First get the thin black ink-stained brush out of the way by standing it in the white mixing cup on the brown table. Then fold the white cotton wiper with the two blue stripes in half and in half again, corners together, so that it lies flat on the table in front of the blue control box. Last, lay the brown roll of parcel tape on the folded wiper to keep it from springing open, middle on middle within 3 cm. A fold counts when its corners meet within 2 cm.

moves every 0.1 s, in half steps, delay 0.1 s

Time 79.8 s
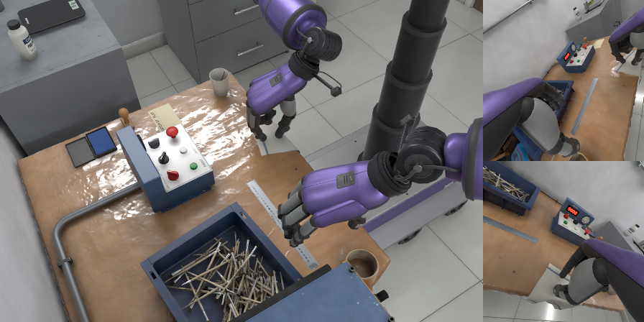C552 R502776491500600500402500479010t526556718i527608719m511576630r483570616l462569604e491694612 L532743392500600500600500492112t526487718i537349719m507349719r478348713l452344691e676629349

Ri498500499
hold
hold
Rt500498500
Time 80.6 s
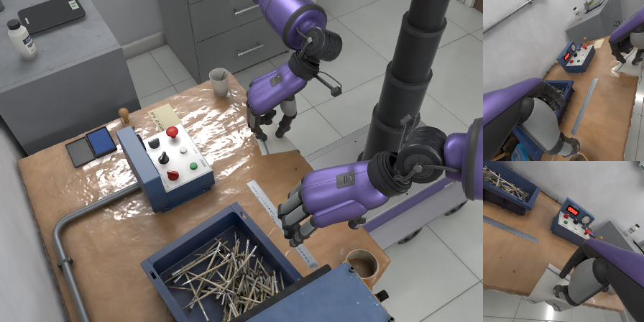C552 R502776491500600500402500479011t526554717i527607719m511576630r483570616l462569604e491694612 L532743392500600500600500492112t526487718i537349719m507349719r478348713l452344691e676629349

Rt500501500i499503500
hold
hold
Ri499503501
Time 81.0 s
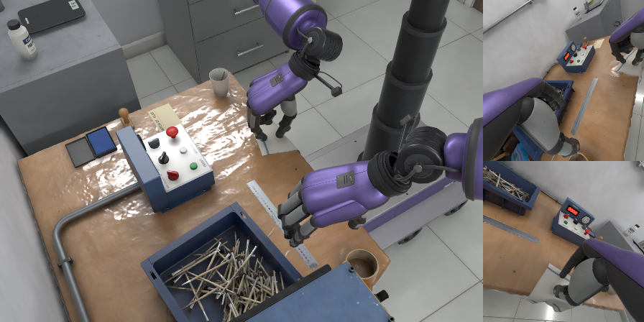C552 R502776491500600500402500479011t526555717i527608719m511577630r483570616l462569604e491694612 L532743392500600500600500492112t526487718i537349719m507349719r478348713l452344691e676629349

hold
hold
hold
hold
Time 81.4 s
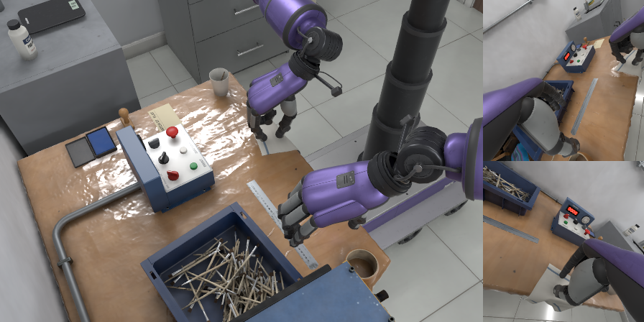C552 R502776491500600500402500479011t526555717i527608719m511576630r483570616l462569604e491694611 L532743392500600500600500492112t526487718i537349719m507349719r478348713l452344691e676629349

Ri499504501
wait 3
R501502504500504500500
R503502505500510500500
R504504509502520500500
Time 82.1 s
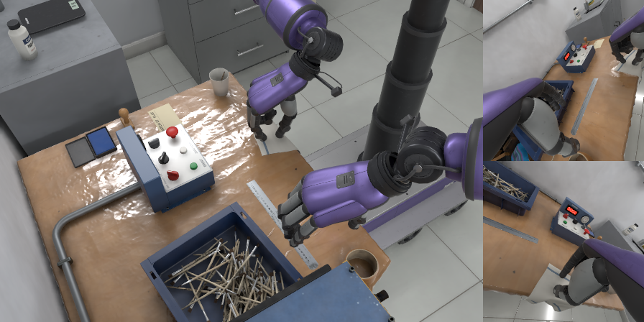C552 R502776491500600499402500481012t526555717i527609720m511577630r483570616l462569604e492695611 L532743392500600500600500492112t526487718i537349719m507349719r478348713l452344691e676629349

R507504511502528500500i499503501e522516472
R509504512502532500500e527518467
R509504514502532502500e533520466
R509504514502532502500e534520468
